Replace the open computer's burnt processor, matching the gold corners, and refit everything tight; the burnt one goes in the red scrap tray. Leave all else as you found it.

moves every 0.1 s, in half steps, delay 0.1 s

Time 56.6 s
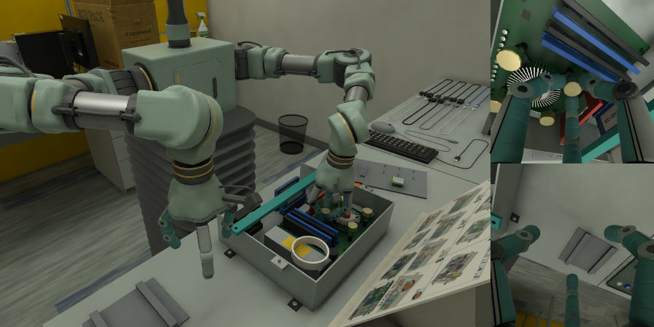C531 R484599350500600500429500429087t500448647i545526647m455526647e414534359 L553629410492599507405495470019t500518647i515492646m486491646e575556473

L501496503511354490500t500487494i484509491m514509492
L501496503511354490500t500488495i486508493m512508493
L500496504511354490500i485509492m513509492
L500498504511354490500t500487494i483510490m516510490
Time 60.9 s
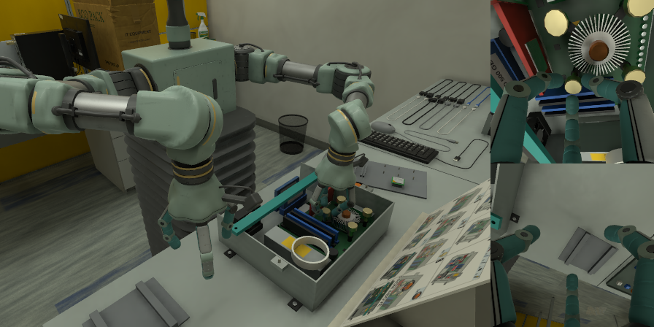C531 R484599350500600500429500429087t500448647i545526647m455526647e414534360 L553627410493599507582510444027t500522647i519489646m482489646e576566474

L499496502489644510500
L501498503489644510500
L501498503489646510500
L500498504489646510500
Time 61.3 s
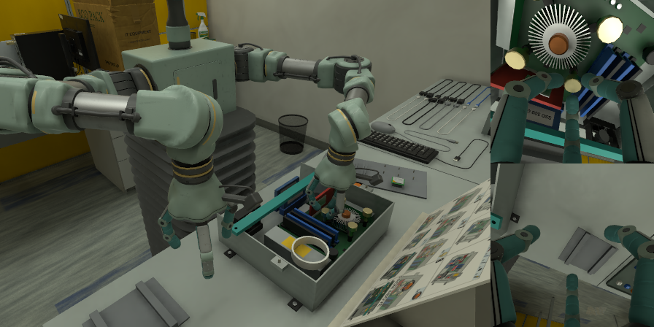C531 R484599350500600500429500429087t500448647i545526647m455526647e414534360 L553627410493599507510508401027t500522647i519489646m482489646e576561474

L498498504489646510500
L499498502489644510500
L499500502490644511500
L501502503490644511500
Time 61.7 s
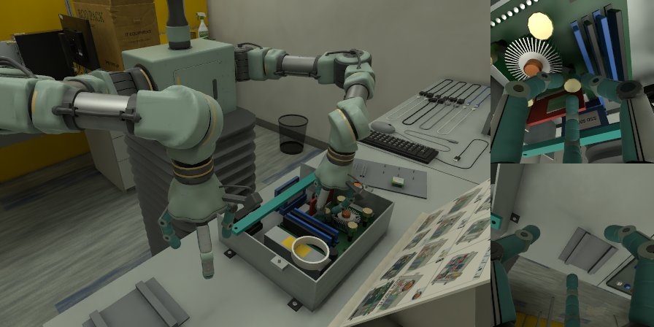C531 R484599350500600500429500429087t500448647i545526647m455526647e414534360 L553627410493599507431500428027t500522647i519489646m482489646e575557474

L500506504489646510500
L498508504489634510500
L498506504492592507500
L499502502496548505500
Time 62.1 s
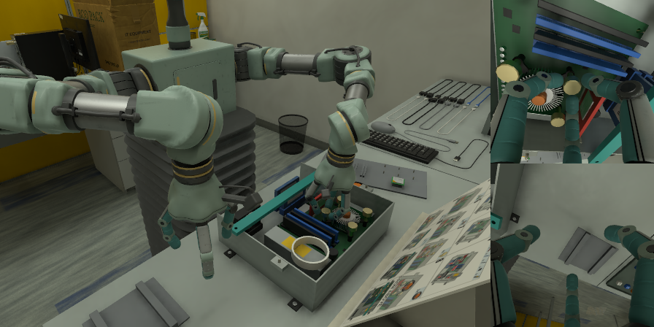C531 R484599350500600500429500429087t500448647i545526647m455526647e414534360 L553629410493599507400492502027t500522647i519489646m482489646e575554473

L501500503
hold
hold
Lt500495500i496502500m504502500
hold
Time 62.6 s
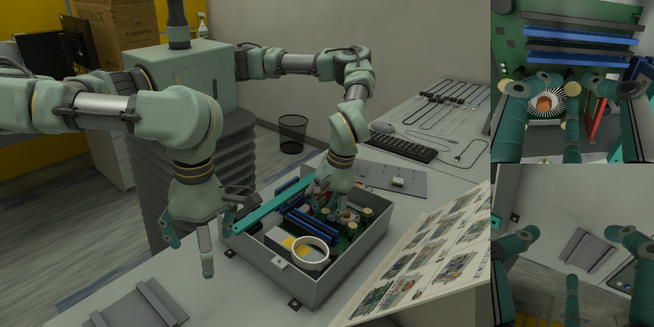C531 R484599350500600500429500429087t500448647i545526647m455526647e414534360 L553629410492599507402491515027t500522647i519489646m482489646e575554473

Lt500495500i496502500m504502500
Lt500500499i500500499m504503500
Lt500495498i495503498m505503498
Lt500489495i487508493m512507493
Lt500486494i484509492m514508491
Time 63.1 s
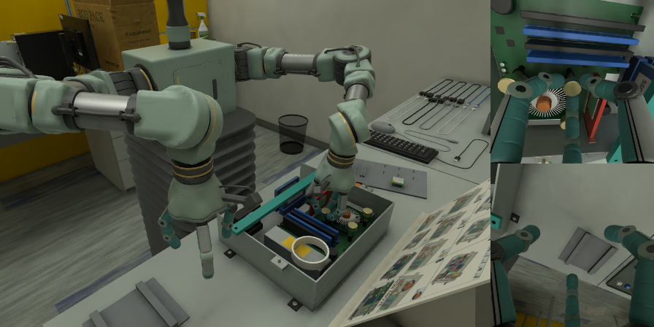C531 R484599350500600500429500429087t500448647i545526647m455526647e414534360 L553629410492599507402491515020t500518647i516491646m486492647e575554473

Lm513508492
L499496502501488498500
L501496503504446495500i486508493
L501496503508402493500
L501496503509370491500
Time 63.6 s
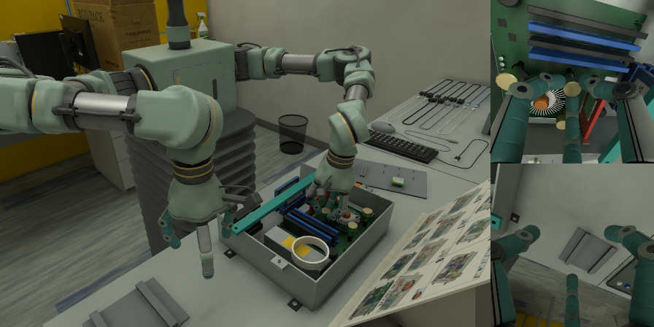C531 R484599350500600500429500429087t500448647i545526647m455526647e414534360 L553629410492599507400492498019t500517647i515491646m486492646e575554473

L501496503510358489500
L501496503511356490500i485509492m514508492
L501496503511356490500t500486493i483510490m516510490
L501496503511354490500t500484492i481511489m518511488
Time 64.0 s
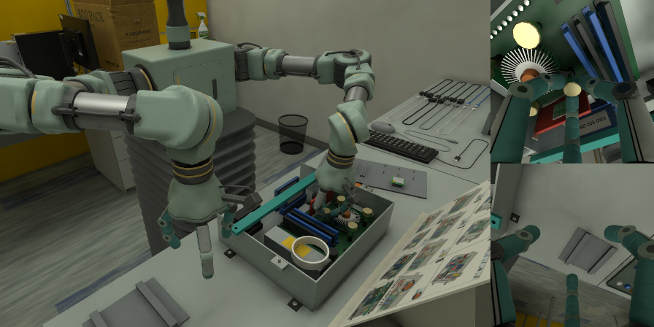C531 R484599350500600500429500429087t500448647i545526647m455526647e414534360 L553629410492599507434500425019t500517646i515491646m485491646e575556473

L500496504511354490500i481511488m519512487
L500496504511354490500i481512488e501528498
L502496505511354490500
L500496504511354490500
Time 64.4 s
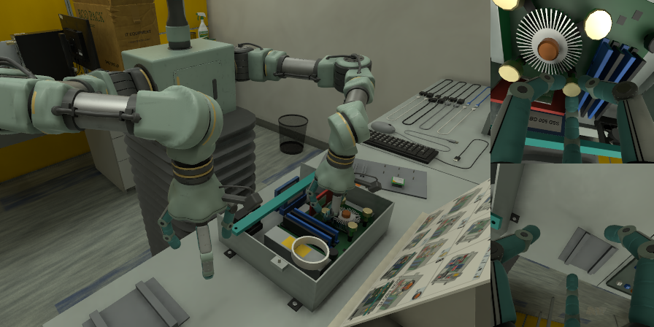C531 R484599350500600500429500429087t500448647i545526647m455526647e414534360 L553629410492599506514508401018t500516646i515491646m486491646e576560474

L500496504513354491500
L500496504513354491500
L500496504513354491500
L499496506513356491500
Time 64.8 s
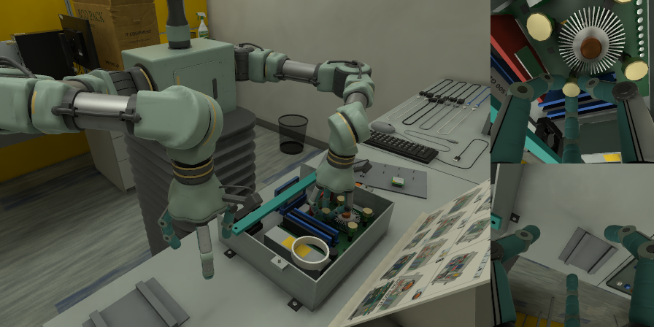C531 R484599350500600500429500429087t500448647i545526647m455526647e414534360 L553629410492600506585510448018t500516646i516491647m486491646e576564474

L499496506513356491500
L499496506513354491500i479512487
L499496506511354490500
L499496506511354490500
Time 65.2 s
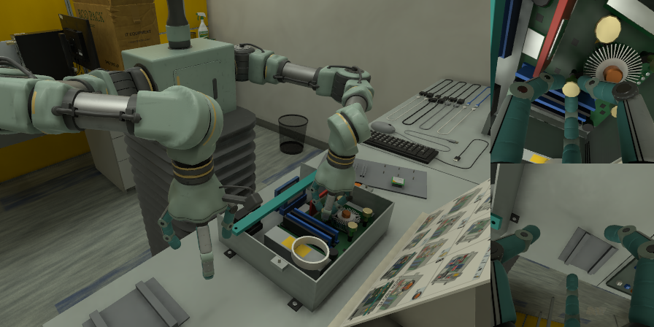C531 R484599350500600500429500429087t500448647i545526647m455526647e414534360 L553629410493600507595505532018t500516646i516491647m486491646e576568474

L498496504511356492500e493540497
L498496504512354493500
L498496504511366492500
L498496504507408494500
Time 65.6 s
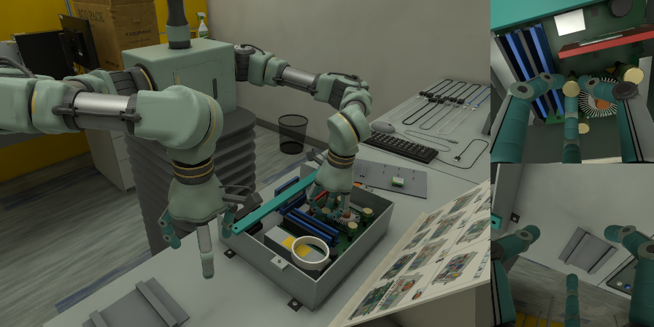C531 R484599350500600500429500429087t500448647i545526647m455526647e414534360 L553629410493599507537496593018t500516646i516491647m487491645e575574475

L498496504504454497500
Lt500488495i481510489m514511492
Lt500490496i484508491m511509494
hold
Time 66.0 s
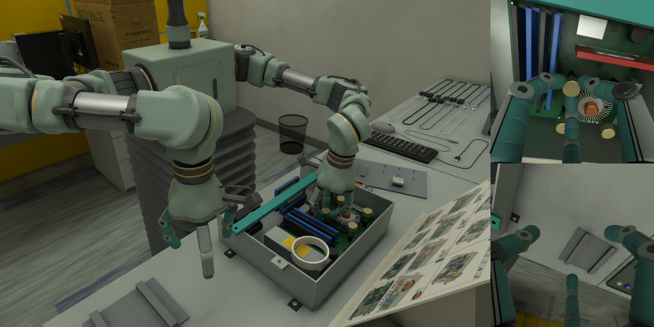C531 R484599350500600500429500429087t500448647i545526647m455526647e414534360 L553629410493599507508494599018t500517646i516491647m486491645e575577474

Lt500492496i488506493m509506495
Lt500498499i496502499m503502499
Lt500501500i501500500m500499500
Lt500502500i502499500m499499500
Lt500502500i502499500m498499500
hold
Li501500500
hold
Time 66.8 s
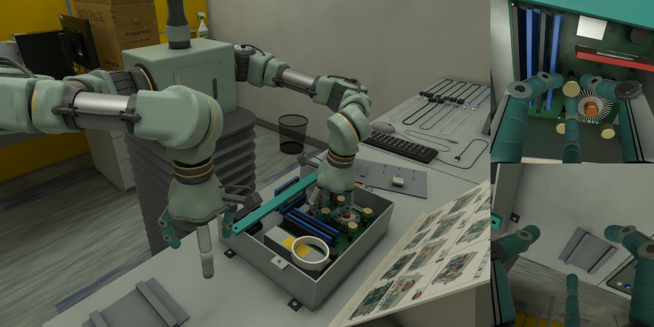C531 R484599350500600500429500429087t500448647i545526647m455526647e414534360 L553629410492599507508494599025t500520647i518489647m483490646e575577474

L501496503500510500500
L501492503496548503500
L499486502492592507500
L498486504489622508500t500501500
L500488504489634510500
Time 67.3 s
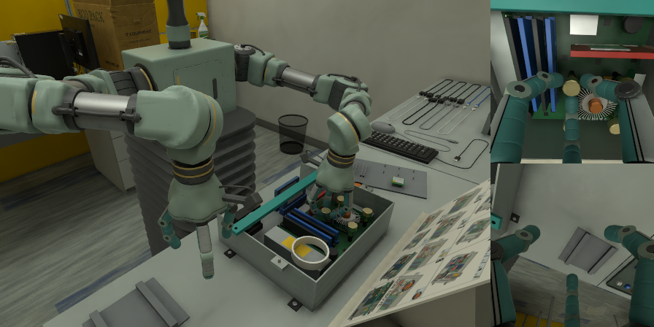C531 R484599350500600500429500429087t500448647i545526647m455526647e414534360 L553628410492599507532495595025t500520647i519490647m483490646e575575474

L500492504489638510500
L501494503490638511500
L501496503489638510500
L501496503489636508500m499500501
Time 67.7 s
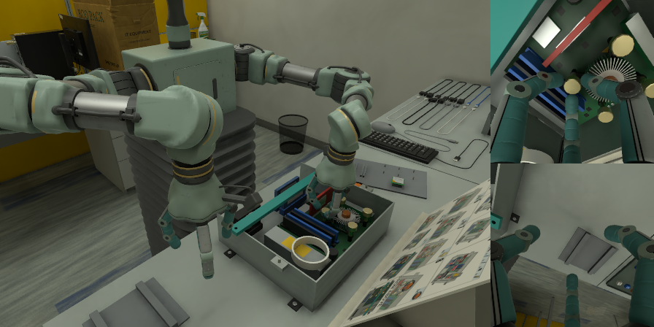C531 R484599350500600500429500429087t500448647i545526647m455526647e414534360 L553627410492599507590504542025t500521647i519490647m483490646e576568474

L498498504489636510500
L499498502489638510500
L498498504489638510500
L501496503489638510500
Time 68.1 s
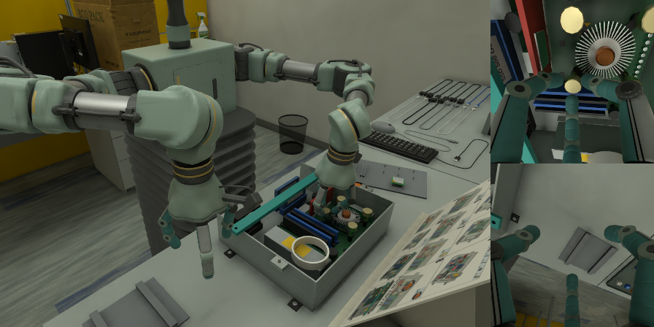C531 R484599350500600500429500429087t500448647i545526647m455526647e414534360 L553627410492599507596509473026t500521647i519490647m482489647e576563474

L500496504489638508500e497486496
L501498503489638508500
L498498504489638510500m499500500
L499498502489634510500
